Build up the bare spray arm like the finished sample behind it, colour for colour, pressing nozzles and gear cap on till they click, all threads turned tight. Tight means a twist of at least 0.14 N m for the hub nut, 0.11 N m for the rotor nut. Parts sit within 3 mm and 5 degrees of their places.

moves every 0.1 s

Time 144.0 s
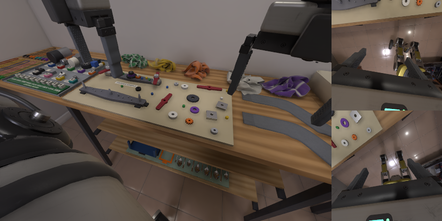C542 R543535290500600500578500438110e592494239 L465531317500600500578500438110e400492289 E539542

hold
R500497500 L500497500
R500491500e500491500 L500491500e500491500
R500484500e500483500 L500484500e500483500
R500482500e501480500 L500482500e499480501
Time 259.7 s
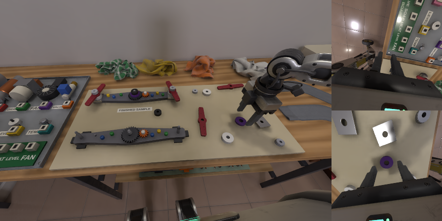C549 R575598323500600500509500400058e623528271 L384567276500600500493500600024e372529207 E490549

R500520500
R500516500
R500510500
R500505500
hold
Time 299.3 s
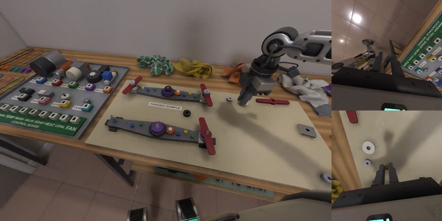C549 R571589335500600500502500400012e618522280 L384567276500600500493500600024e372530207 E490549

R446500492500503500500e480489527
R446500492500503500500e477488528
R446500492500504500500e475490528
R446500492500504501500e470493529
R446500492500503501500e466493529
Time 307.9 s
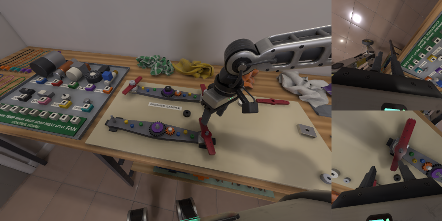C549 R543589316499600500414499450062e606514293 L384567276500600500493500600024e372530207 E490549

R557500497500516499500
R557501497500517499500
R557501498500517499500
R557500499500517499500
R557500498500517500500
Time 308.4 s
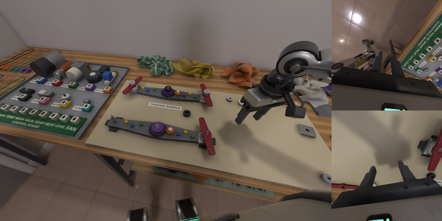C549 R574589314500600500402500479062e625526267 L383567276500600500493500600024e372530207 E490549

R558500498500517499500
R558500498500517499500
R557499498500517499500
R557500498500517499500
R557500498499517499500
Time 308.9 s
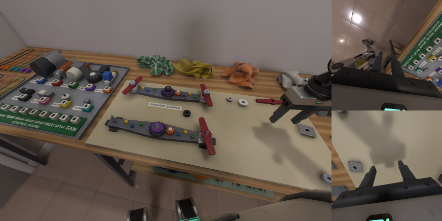C549 R604589313500600500401500510062e629536246 L384567276500600500493500600024e372530207 E490549

R557500498499517499500e499512484
R555501499500516500500e499510487
R550503498501515500500e499506492
R541507498500513499500
R530510500500510499500
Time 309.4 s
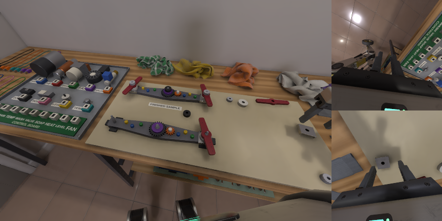C549 R629592312499600500407499537062e628540240 L384567276500600500493500600024e372530207 E490549

R517511500500506499500
R507510500
R502506500
hold
hold
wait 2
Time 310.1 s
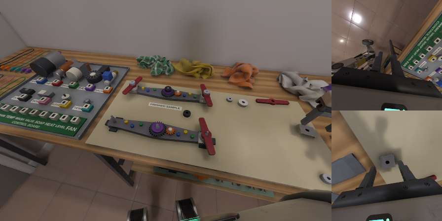C549 R633595312500600500408500540062e628540240 L384567276500600500493500600024e372530207 E490549

R499505501
R498511501
R498517501
R499519501
R500516500
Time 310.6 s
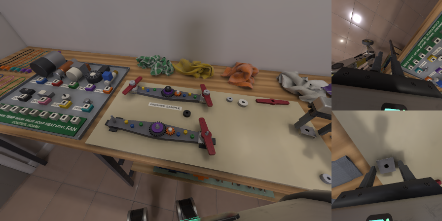C549 R632602312500600500408500540062e629539240 L384567276500600500493500600024e372530207 E490549

R500510500
hold
R500501500
R500500500500501500460
R500500500500501500460e500503500
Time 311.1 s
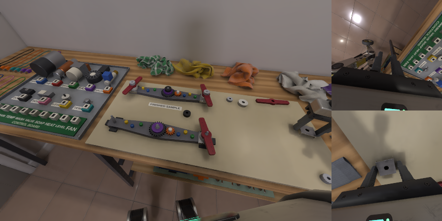C549 R632604312500600500409500540046e629539241 L384567276500600500493500600024e372530207 E490549

R500500500500500500460e500503500
R500500500500500500490e500502500
R500499500500500500490e500500501
R500494500500499500490e500500500
R498486500500498500500e500500499
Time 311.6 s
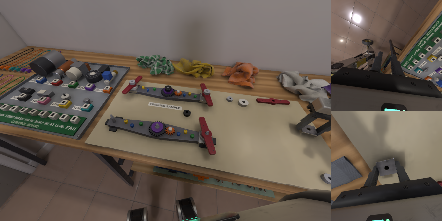C549 R632601312500600500408500539046e629539240 L384567276500600500493500600024e372530207 E490549

R491474500500494500500e500500498
R481465501500490500500e500500500
R467467502500487500500e500499503
R454475502500485500500e500497508
R447485502500484500500e500494513
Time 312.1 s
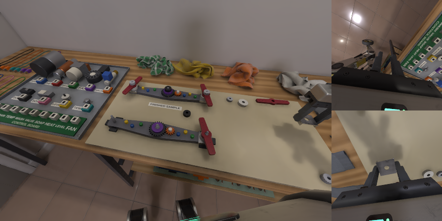C549 R616587313501600501402501519046e629539241 L384567276500600500493500600024e372530207 E490549

R444494502499484501500e501491516
R443499503499484501500e500489522
R443500503500484501500
R443500503500485501500
R443500502500485501500
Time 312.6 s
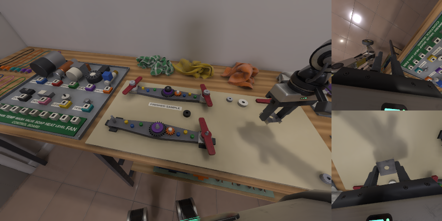C549 R586587314501600500400500490046e628533254 L384567276500600500493500600024e372530207 E490549

R443500502500484500500
R443500503500484501500
R443500503500484501500
R443500503500485501500e473476549
R443500503500485501500
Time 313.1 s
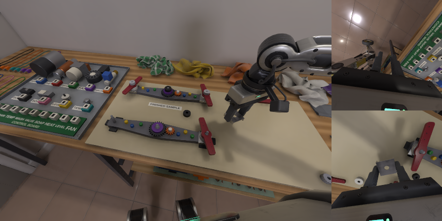C549 R555586315501600500408500462046e619520278 L384567276500600500493500600024e372529207 E490549

R443499503500484501500
R442500503500484501500
R443500503501485500500
R443500503501485500500
R443499503500484501500e449492532
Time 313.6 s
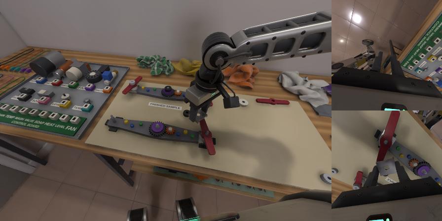C549 R525586317501600500422501437046e596513302 L384567276500600500493500600024e372530207 E490549

R443499503500484501500e447494527
R443500503500484501500e447496522
R443500503500484501500e446501518
R443500503500485500500
R443500503501485500500
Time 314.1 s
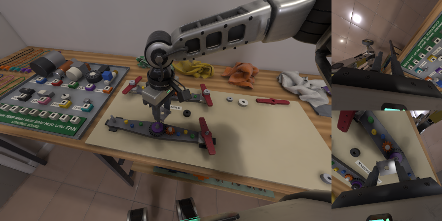C549 R494586318501600499444500417046e567512313 L384567276500600500493500600024e372530207 E490549

R443500502501484501500
R444499503500484501500
R444499503500485501500
R446500503500485500500
R450501502501486500500
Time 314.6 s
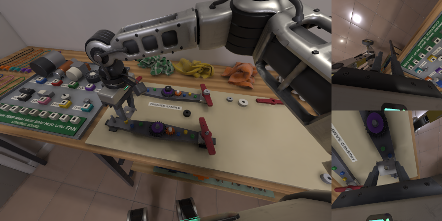C549 R465586319501600499469499405046e538517313 L384567276500600500493500600024e372530207 E490549

R458501502501488501500
R467501503501491501500
R479502503501495500500
R487503501500498500500
hold
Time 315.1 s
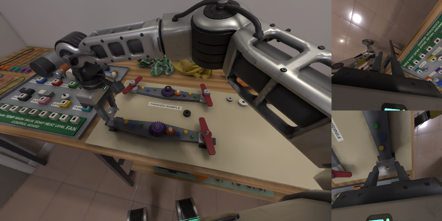C549 R452587320500600500480500402046e522521308 L384567276500600500493500600024e372530207 E490549

hold
R500500501
hold
R500500500
hold
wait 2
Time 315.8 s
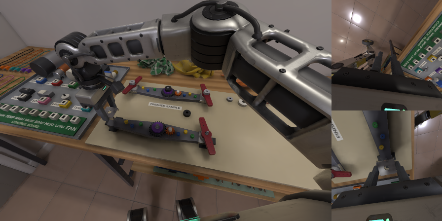C549 R451587320500600500480500402046e522522308 L384567276500600500493500600024e372530207 E490549

R501502500
R501504500
R500506500
R500508500
R500512500
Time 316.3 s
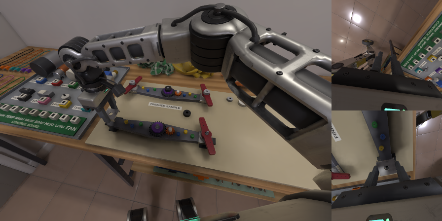C549 R452590320500600500480500402046e522523308 L384567276500600500493500600024e372530207 E490549

R500515500
R500518500
R500519500
R500518500
R501515500
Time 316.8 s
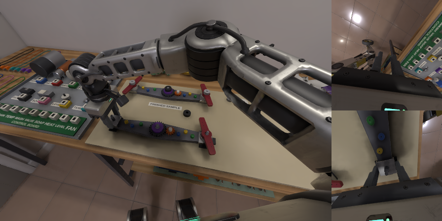C549 R452600320500600500480500402046e521528308 L384567276500600500493500600024e372530207 E490549

R501510500
R501507500
hold
hold
hold
R501501500500500500510
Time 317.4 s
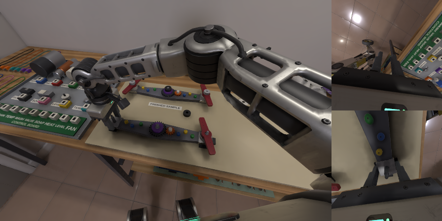C549 R452602320500600500480500402046e521529308 L384567276500600500493500600024e372530207 E490549

hold
hold
hold
R500496500
R500490500
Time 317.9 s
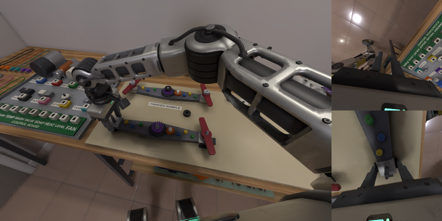C549 R452601320500600500480500402056e521529308 L384567276500600500493500600024e372530207 E490549

R505480501
R514470503
R527468506
R540474508
R549484510e548480511
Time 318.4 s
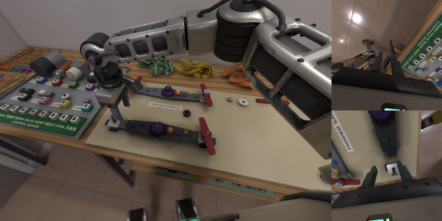C549 R465587323499600500480500402056e533520312 L384567276500600500493500600024e372530207 E490549

R554492511500499499500e550487509
R555498511e552493506
R555500511e553495502
R555500512
R555500512
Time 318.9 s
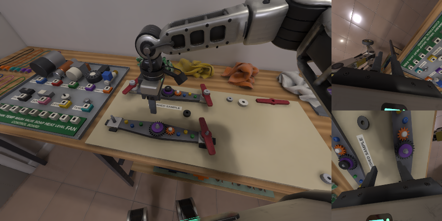C549 R494586329500600501481501402056e561516315 L384567276500600500493500600024e372530207 E490549

R555500511
R555501511
R554500511
R555500511
R555500512
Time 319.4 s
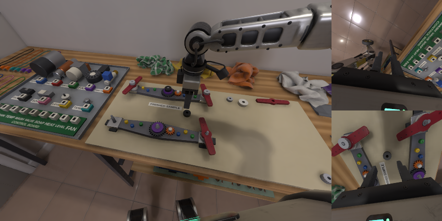C549 R524586335500600500481500402056e586517308 L384567276500600500493500600024e372530207 E490549

R555500512e537501479
R554500511
R554500511
R555500512
R556500512
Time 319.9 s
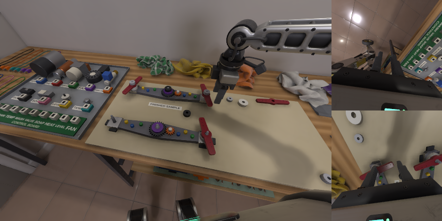C549 R553586341500600500481500402056e605519295 L384567276500600500493500600024e372530207 E490549

R555500511500499500500
R555500511
R553502511e515503482
R550505511
R541510509
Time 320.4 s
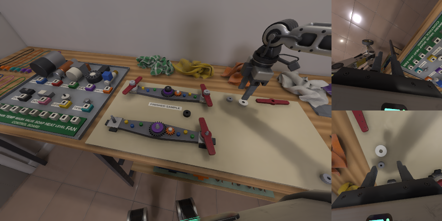C549 R581588347499600500482500402056e615522285 L384567276500600500493500600024e372530207 E490549

R529517505
R517518503
R507514502
R502509501
hold
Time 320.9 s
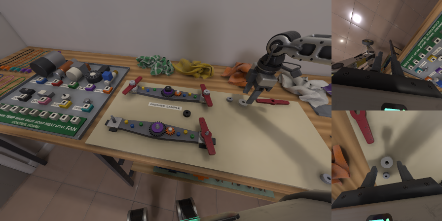C549 R587595348500600500482500402056e616525283 L384567276500600500493500600024e372530207 E490549

hold
hold
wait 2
R499505500
R498511500
R499517500
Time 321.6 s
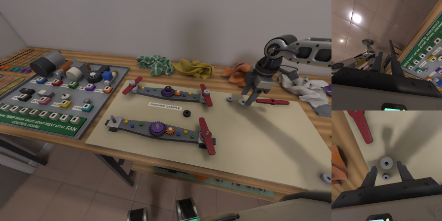C549 R587598348500600500482500402056e616526284 L384567276500600500493500600024e372530207 E490549

R499520500
R500516500
R500510500
R500504500
hold
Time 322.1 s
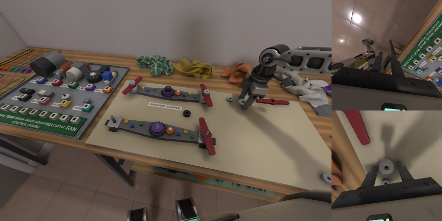C549 R586604348500600500482500402056e615527285 L384567276500600500493500600024e372530207 E490549

hold
R500500500500500500460
R500500500500500500460
R500500500500500500462
hold
R500497500
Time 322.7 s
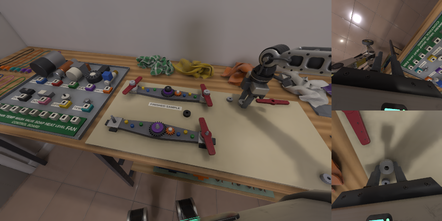C549 R586604348500600500482500402036e615527285 L384567276500600500493500600024e372530207 E490549

R500491500
R496480499
R489469498
R477466496e498486501
R463470493
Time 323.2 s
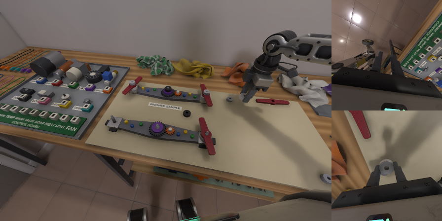C549 R582592347500600501482500402036e615524284 L383567276500600500493500600024e372530207 E490549

R453479491
R449489489
R447496488499501500500
R446499488
R446500489e475491523
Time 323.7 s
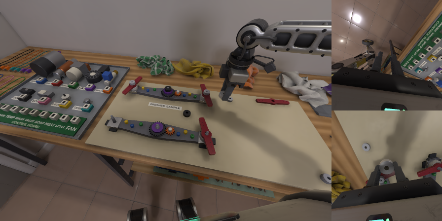C549 R555586341501600500481500402036e607520293 L384567276500600500493500600024e372530207 E490549

R446500489
R446500489
R446500489
R447500489
R446500489
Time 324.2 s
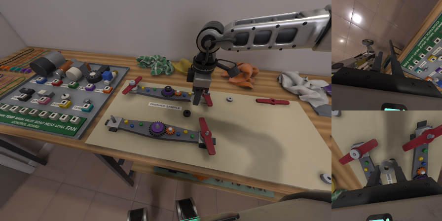C549 R526586335501600500481500402036e590517306 L384567276500600500493500600024e372530207 E490549

R446500489e459496518
R446500489e455496516
R447500489e454497513
R447500489
R446500489
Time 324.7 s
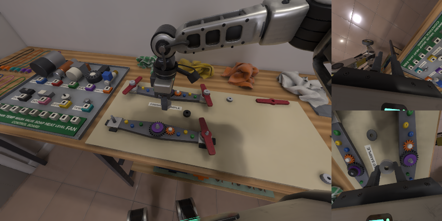C549 R498587329501600500481500402036e566516314 L384567276500600500493500600024e372530207 E490549

R446500488
R446500489
R447500489501501501500
R448500489
R451500490
